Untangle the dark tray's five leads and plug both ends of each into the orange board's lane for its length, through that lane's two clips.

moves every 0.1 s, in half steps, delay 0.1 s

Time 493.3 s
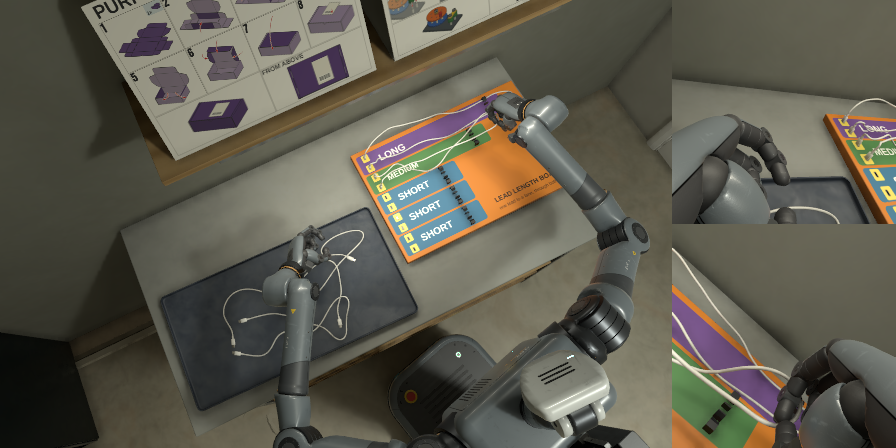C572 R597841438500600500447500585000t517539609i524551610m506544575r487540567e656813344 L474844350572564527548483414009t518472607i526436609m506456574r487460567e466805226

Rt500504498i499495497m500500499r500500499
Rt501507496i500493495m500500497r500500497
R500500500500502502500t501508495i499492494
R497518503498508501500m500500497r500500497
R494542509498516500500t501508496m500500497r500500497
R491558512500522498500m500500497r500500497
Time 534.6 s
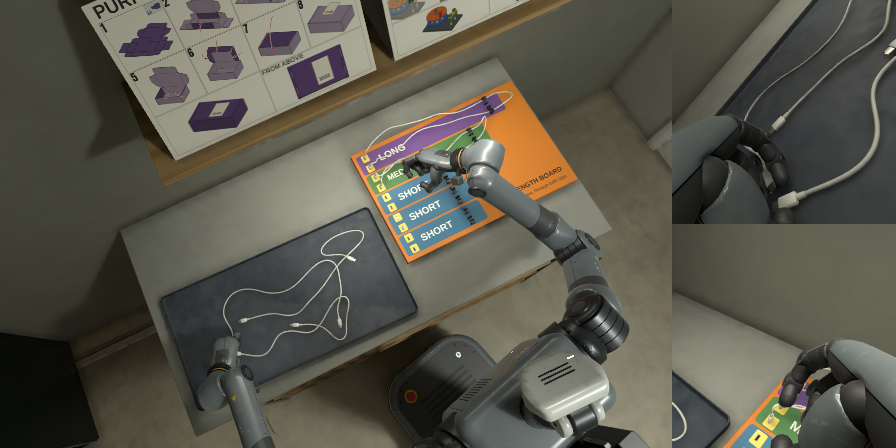C572 R536829390462586466434501575013t517526607i526567609m506543575r487540567e635831341 L411872280494600500511501401008t517471607i525437609m506456575r487460567e468794192

hold
Lt501498500i500502500
Lt500496500i500505500
hold
L500500500i500505500
Lt500498500i500505500
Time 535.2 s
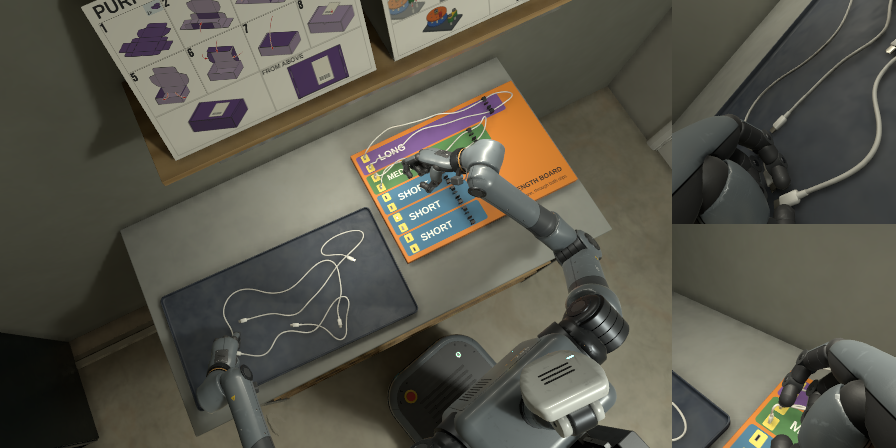C572 R536830390462586466434501575013t517526607i526567609m506543575r487540567e635831341 L411872280494600500511501401003t517468607i525440609m506456575r487460567e468794192

Lt500498500i500505500
Lt500497500i500502500
L500502500t501498499i500502498m500500499r500500499
Lt501494497i499506496m500500497r500500497
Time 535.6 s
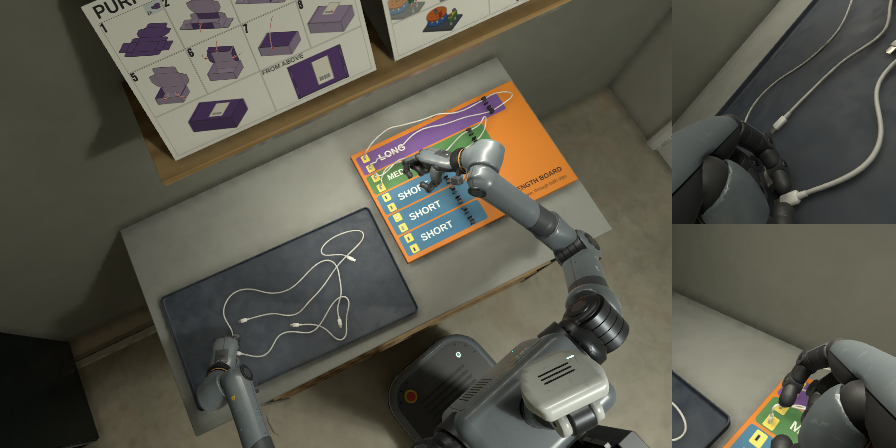C572 R536830390462586466434501575013t517526607i526567609m506543575r487540567e635831341 L411872280494600500511501401000t517467608i525444609m506456575r487460567e468794192

Lt501490495i499510494
L500500500m500500497r500500497
Lt502489495i499511494m500500497r500500497
Lm500500497r500500497
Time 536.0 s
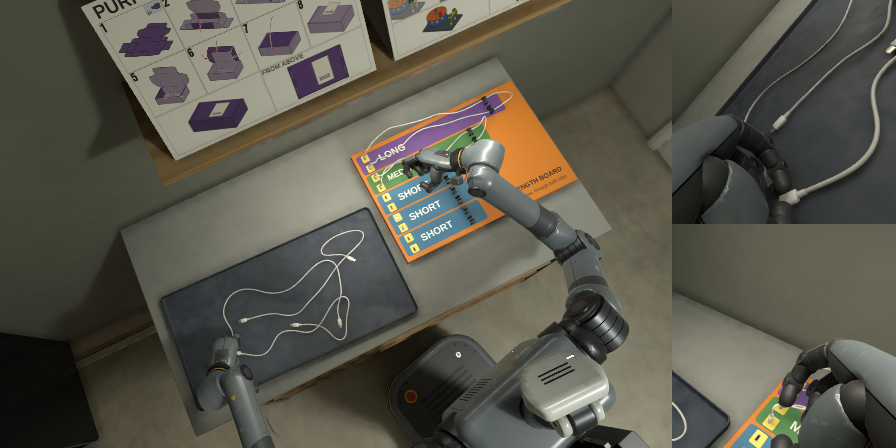C572 R536830390462586466434501575013t517526607i526567609m506543575r487540567e635831341 L411872280494600500511501401000t517466607i525444609m506456572r487460564e468794192

Lm500500497r500500497
Lm500500497r500500497
L500496500
L500476500m500500497r500499498
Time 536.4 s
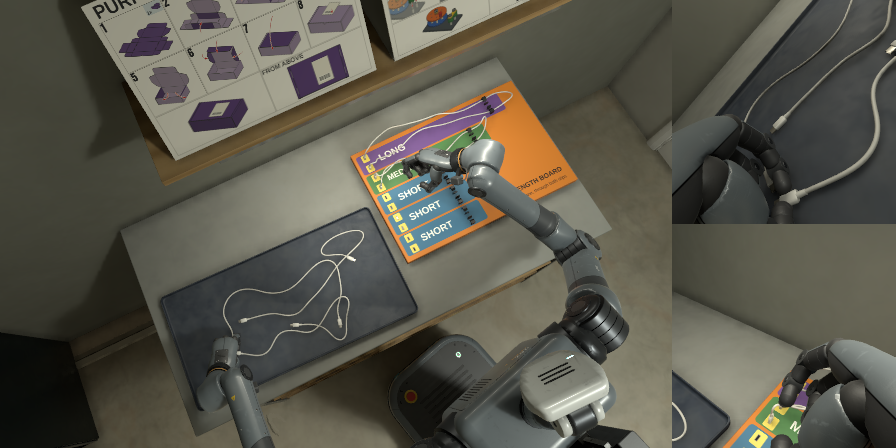C572 R536830390462586466434501575013t517526607i526567609m506543575r487540567e635831341 L411872280494600500511501401000t517466607i525445609m506456568r487460560e468794192

L500454500
L503440503500498498500m500500497r500499498
L508434508
L516426520502496492500
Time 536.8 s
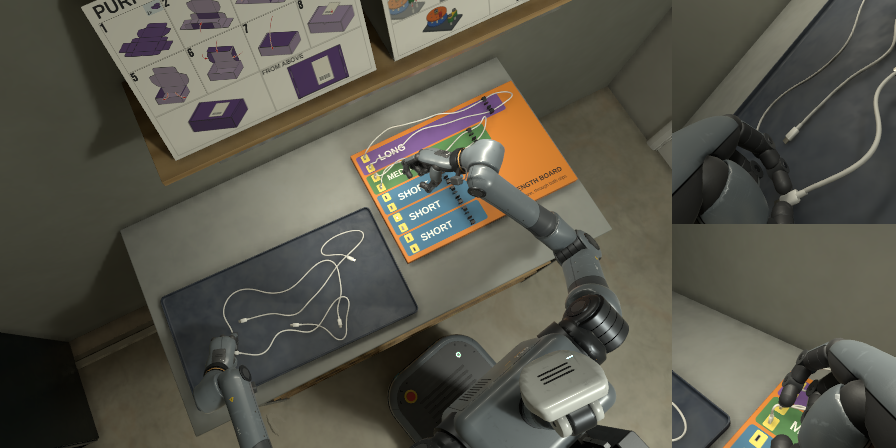C572 R536830390462586466434501575013t517526607i526567609m506543575r487540567e635831341 L411864280495600500512501401000t517466607i525445609m506456565r487459558e468789190

L525418533504492484500m500499499r500499499
L531408542504490482500
L536404546502488482500e493470511
L540404549503488480500e493472513
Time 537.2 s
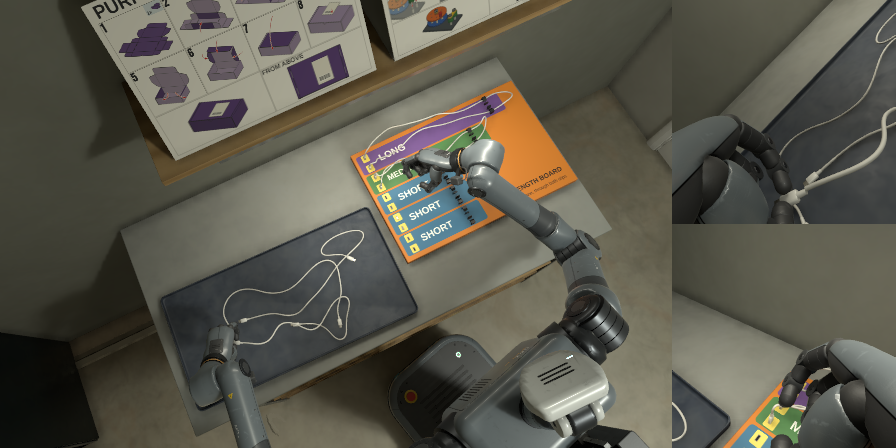C572 R536830390463586466434501575013t517526607i526567609m506543575r487540567e635831341 L416846286503600503517502402000t517466607i525445609m506455564r486458556e468783190

L543408551503488478500e490480516
L548416557505488481500e491488520
L553424562505488481500e490494524
L560434566503488478500e486500532
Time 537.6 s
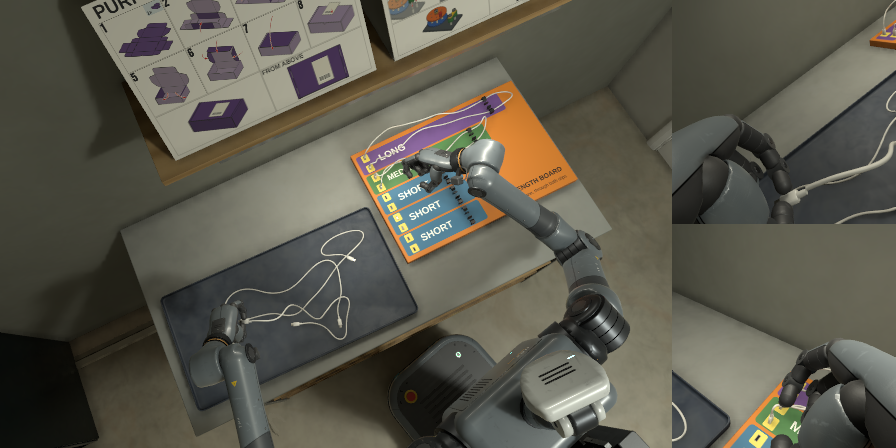C572 R536829390462586466434501575013t517526607i526567609m506543575r487540567e635830341 L425827296516599505526501403000t517466607i525445609m506455563r486458556e466778193

R500500500 L567442571503488478500e485502538
L573456575505488479500
L575466575505488479500
L579476576505488481500
